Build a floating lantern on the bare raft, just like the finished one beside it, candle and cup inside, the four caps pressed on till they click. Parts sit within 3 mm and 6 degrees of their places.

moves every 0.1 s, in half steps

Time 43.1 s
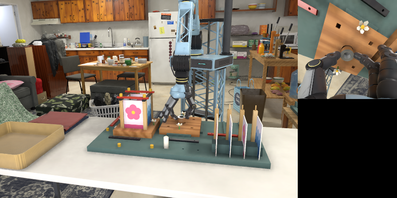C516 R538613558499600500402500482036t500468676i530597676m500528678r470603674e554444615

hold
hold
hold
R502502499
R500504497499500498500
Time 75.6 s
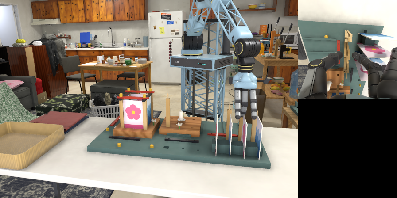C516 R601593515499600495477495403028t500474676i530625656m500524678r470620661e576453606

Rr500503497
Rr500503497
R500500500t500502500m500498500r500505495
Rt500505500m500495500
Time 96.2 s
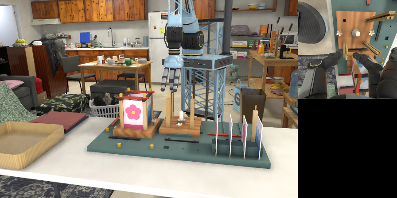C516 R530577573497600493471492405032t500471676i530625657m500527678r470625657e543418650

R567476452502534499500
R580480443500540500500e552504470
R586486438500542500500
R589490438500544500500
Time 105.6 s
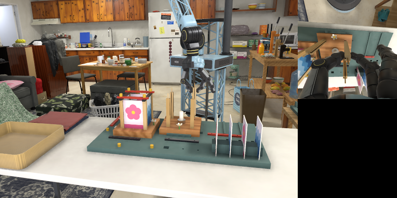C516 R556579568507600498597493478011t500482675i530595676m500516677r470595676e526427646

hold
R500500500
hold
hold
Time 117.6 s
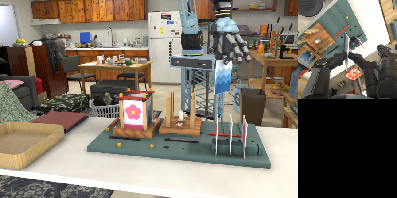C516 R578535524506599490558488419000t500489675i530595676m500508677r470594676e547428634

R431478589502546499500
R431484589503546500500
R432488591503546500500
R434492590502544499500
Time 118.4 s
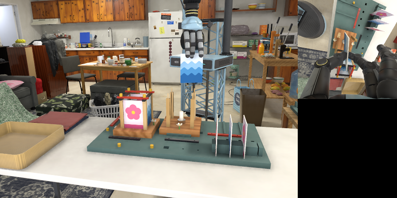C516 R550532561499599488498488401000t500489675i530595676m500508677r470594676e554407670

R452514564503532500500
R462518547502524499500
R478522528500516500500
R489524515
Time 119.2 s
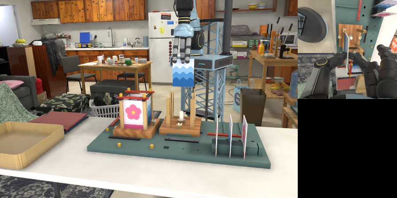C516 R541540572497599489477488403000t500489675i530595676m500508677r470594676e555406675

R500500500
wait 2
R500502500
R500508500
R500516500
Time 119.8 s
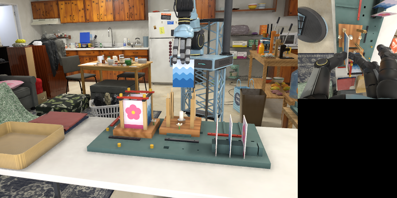C516 R542541572497599489477488403000t500489675i530595676m500508677r470594676e555406674

R500526503
R500528503
R500524500
R500516500
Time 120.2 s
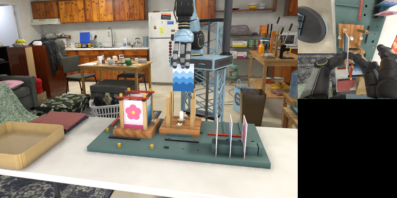C516 R542546572497599489477488403000t500489675i530595676m500508677r470594676e553407671

R500508500
hold
R498502501
hold
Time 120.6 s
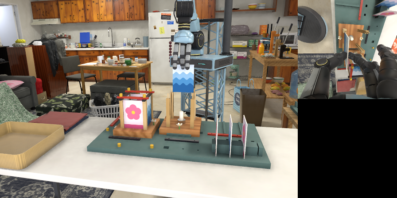C516 R541548572497599489477488403000t500489675i530595676m500508677r470594676e553407670

hold
R500498500
hold
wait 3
R500502500
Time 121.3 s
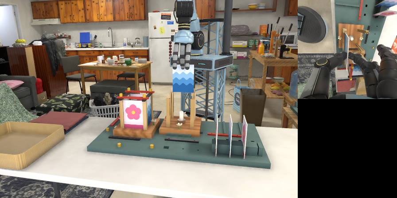C516 R541548572497599489477488403000t500489675i530595676m500508677r470594676e553407670

R500506500
R500512500
R500512500
hold
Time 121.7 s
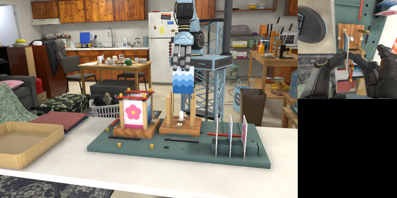C516 R541550572497599489477488403000t500489675i530595676m500508677r470594676e552408669

R498502501498500501500
hold
hold
hold
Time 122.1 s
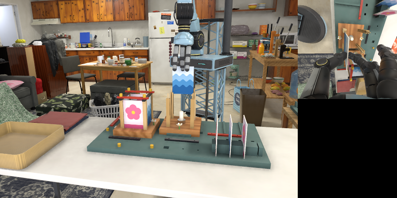C516 R541550572496599488478488403000t500489675i530595676m500508677r470594676e552408669

R500508500
R501516502
R500528500
R500538500
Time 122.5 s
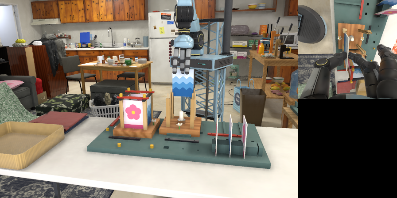C516 R541555572496599488477488403000t500489675i530595676m500508677r470594676e551409667

R500550500
R501560502
R500562500
R500562500
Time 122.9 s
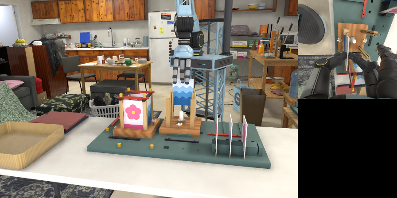C516 R541568572497599488477488403000t500489675i530595676m500508677r470594676e548413659

R501562502
R501562502e482524458
R501554502e485524462
R498546501e494520467
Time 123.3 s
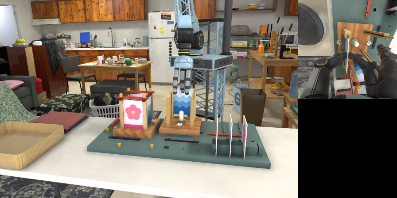C516 R541581572497599488477488403000t500489675i530595676m500508677r470594676e545418650

R500534500
R500524500
R498514501
R498508501t500517491m500472484
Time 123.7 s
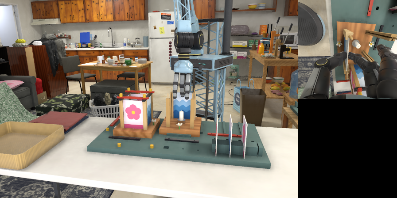C516 R541585572497599488478488403000t500489675i530595676m500508677r470594676e544421645

R500504500t500506498m500490496
Rt500499500m500500501
Rm500501500
Rt500499500
Rm500500499
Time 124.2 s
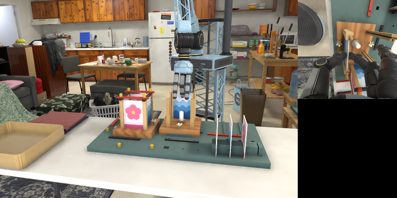C516 R541586572496599488478488403001t500487675i530595676m500511678r470594676e544421645

Rt500497500i500504498m500503499r500504498
Rt500492500i500512493m500508500r500513494
Rt500490500i500517490m500510500r500516491
Rt500494501i500516490m500506501r500520488
Ri500515490r500518488
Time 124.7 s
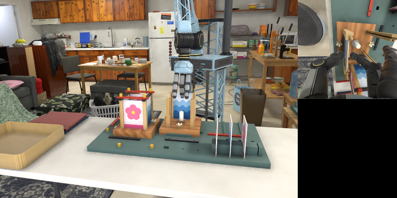C516 R541586572496599488478488403017t500479675i530611668m500519678r470610668e544421645

Ri500512491r500513490
Rt500501500i500509493r500507494
Ri500506495
Rr500503497
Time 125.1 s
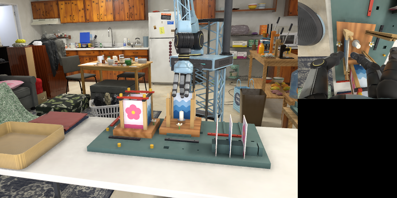C516 R541586572496599488478487403018t500479676i530624658m500519678r470619662e544421645

R500498500t500498500m500502500r500503497
R500488500r500503497
R500476500r500503497
R503466498500498500500r500507494
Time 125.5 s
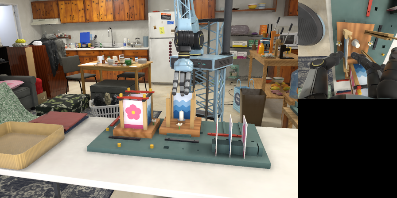C516 R542582572496599488478487403021t500477676i530624657m500521678r470617663e545420647

R507462490500494500500
R518462470500486500500r500508493
R529466455502476499500r500503497
R539474438502466499500
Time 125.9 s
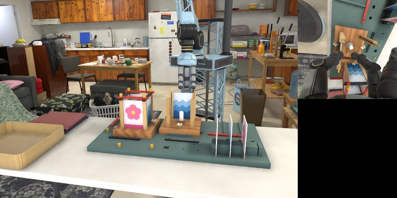C516 R545575566498599488488487402021t500477676i530624657m500521678r470625657e545418650

R547480424502460499500
R554484417500456500500
R554488414500454500500
R552492415500454500500
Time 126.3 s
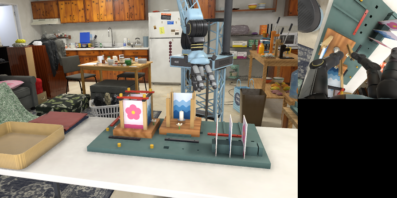C516 R558571546502599489525489404021t500477676i530624657m500521678r470625657e542425641

R552498415500456500500
R554502414499456498500
R556502413499456498500
R554506414500456500500
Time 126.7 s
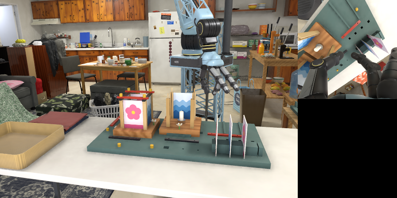C516 R569571527506599491556490418021t500477676i530624657m500521678r470625657e539436628

R554508414498454501500
R555510416497454500500e500572436
R552512415499456498500e505578435
R554514414499456498500e518582433
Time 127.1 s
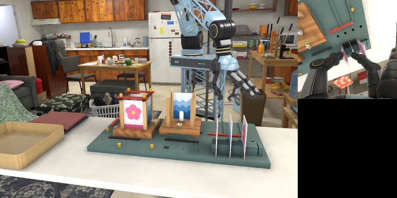C516 R581573508509599494581490442021t500477676i530624657m500521678r470625657e540453613

R555514416498456501500e528584436
R551516421498458501500e537584441
R545516428497462500500e541578448
R536518444497472500500e535566460
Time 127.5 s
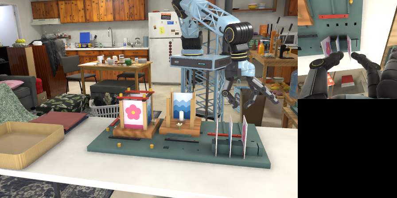C516 R591577492510599497595490469021t500477676i530624657m500521678r470625657e547472599

R528518460498480501500
R515518477498488501500
R507520490497494500500
R500518497
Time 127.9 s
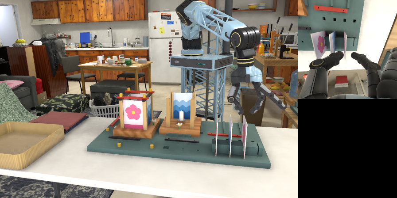C516 R595581487510599498597490477021t500477676i530624657m500521678r470625657e552481594

R497516500
R500510500
R500506500
hold
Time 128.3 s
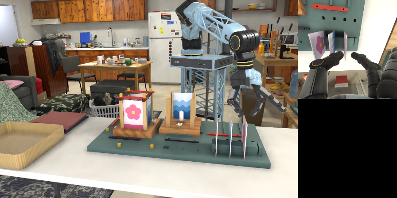C516 R594584487510599497597490477021t500477676i530624657m500521678r470625657e552482594

hold
hold
R500506503
R500514503
R498526501
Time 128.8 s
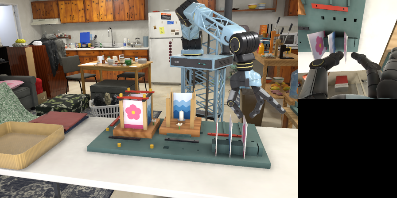C516 R594586487510599497597490477021t500477676i530624657m500521678r470625657e552482594

R498534501t500502500m500498500
R498532501t500502499m500497499
R500524500t500508497i500497502m500489496r500496503
R500514500t500503500i500500499m500498500r500500501
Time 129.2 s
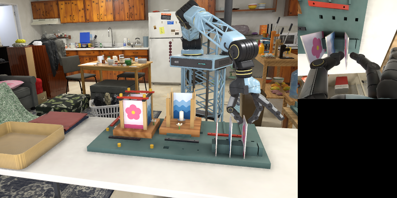C516 R594592487510599497597490477011t500481675i530623659m500515676r470623658e552486593

R500506500t500504499i500499501m500494498r500499501
Rt500498501i500502498m500503502r500502498
Rt500501500i500501500m500498500r500501500
Rt500509497i500495504m500487495r500496504
Rt500501501i500501499m500500501r500501499
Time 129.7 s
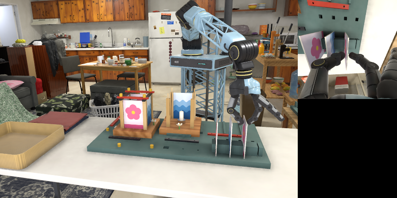C516 R594592487510599497597490477006t500483675i530624658m500512676r470624658e552486592

Rt500502501i500501499m500499502r500501499
Rt500501500i500502498m500498500r500501499
Rt500514494i500495505m500479490r500499501
Rt500523489i500493506m500466481r500496504
